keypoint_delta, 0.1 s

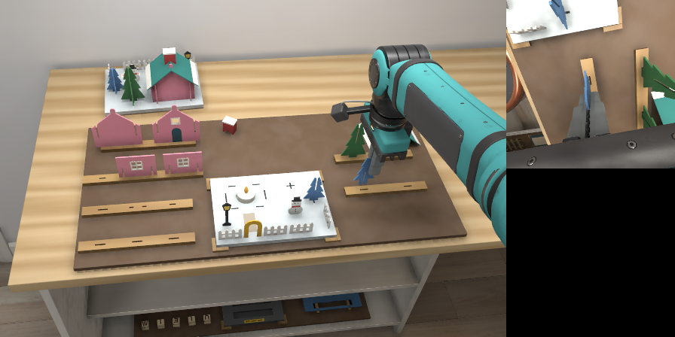R 252 757 716, 0 100 1, -18 -1 98, 2. Camera 841, 2 73 68, 100 -3 0

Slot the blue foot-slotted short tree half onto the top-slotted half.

R476471497503500505495500493
